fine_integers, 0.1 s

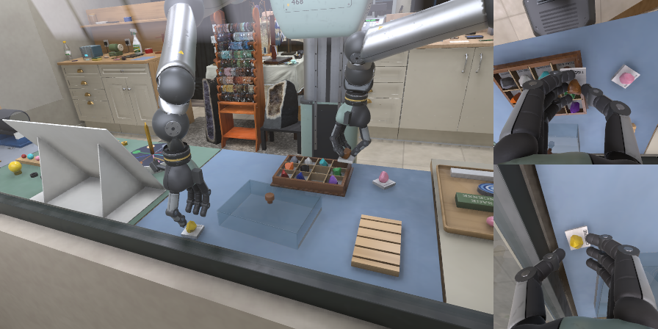R 659 -183 862, 0 -1 -100, -100 7 0, 33, tips 0 -26 145, 23 24 146, 0 25 147, -23 24 146. L 261 131 887, -1 -7 -100, 25 97 -7, 18, tips 0 17 144, 23 -10 145, 0 -18 147, -23 -12 145. Base. Camera 1168 245 1310, -80 -40 -45, -41 91 -9
65894,-18264,86214,21382,-22976,110,3325,0,-2618,14496,2303,2417,14632,0,2478,14696,-2303,2389,14628,26129,13068,88651,-3963,-31101,1118,1768,0,1690,14424,2303,-999,14471,0,-1847,14737,-2303,-1151,14549,0,0,0

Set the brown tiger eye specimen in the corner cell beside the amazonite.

65910,-18285,86243,21376,-22978,122,3352,0,-2632,14491,2303,2367,14647,0,2469,14702,-2303,2374,14625,25688,11493,87826,-2576,-31239,1263,285,0,1045,14224,2303,-965,14458,0,-867,14423,-2303,-1207,14548,-11,1,2
